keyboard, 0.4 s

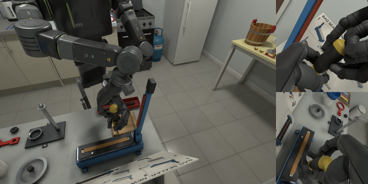R -96 413 334, 16 99 -1, -98 16 -13, 24, tips 15 27 124, 24 67 125, 6 66 124, -10 43 56, -22 42 51. L -103 465 311, -30 17 -94, -95 0 30, 8, tips 15 -35 125, 24 -58 126, 6 -58 125, -10 -40 66, -22 -39 60. Base. Camera 659, -1 68 74, 100 1 0

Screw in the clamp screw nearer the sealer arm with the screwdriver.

R> q6 z2 thumb -2 -19 5 index 1 10 2 middle 0 10 3 L> x1 ring 1 0 0
